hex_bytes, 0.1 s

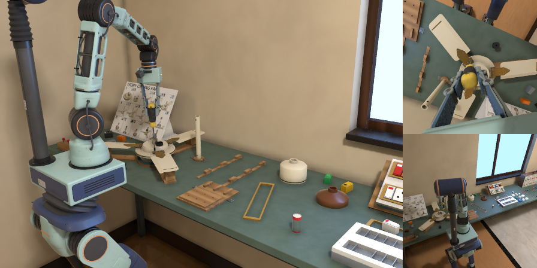R -222 432 1634, 0 100 -5, -100 1 9, 31. Base. Camera 689, -1 31 95, 100 3 0

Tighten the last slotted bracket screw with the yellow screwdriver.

800800800800800800D79800800800
